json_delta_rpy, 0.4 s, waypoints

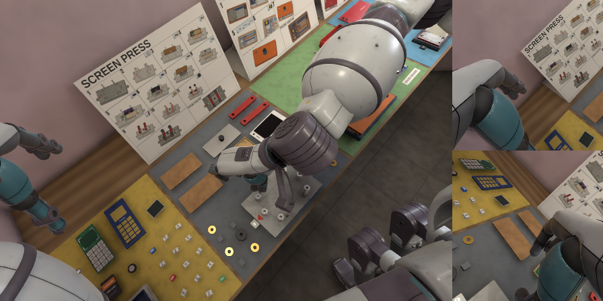R 439 473 81, -1 1 -100, 72 69 0, 37, tips 22 18 144, 23 95 141, 9 54 92. L 490 770 326, 0 0 -100, -100 0 0, 119, tips 21 14 152, 30 -130 154, 6 -130 154. Camera 238 543 648, 47 -12 -88, -43 -90 -10

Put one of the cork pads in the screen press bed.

{"right": {"position": {"x": 20.8, "y": 42.1, "z": -7.2}, "rotation": {"roll": 0.0, "pitch": -0.6, "yaw": -9.0}, "grip": 0.27, "thumb": {"thumb_x": 1.1, "thumb_y": 3.0, "thumb_z": -5.2}, "index": {"index_x": 0.2, "index_y": 0.6, "index_z": -0.4}, "middle": {"middle_x": 0.0, "middle_y": 0.0, "middle_z": 1.0}}, "left": {"position": {"x": -0.2, "y": 0.1, "z": 0.1}, "rotation": {"roll": -0.1, "pitch": -0.1, "yaw": 0.0}}}
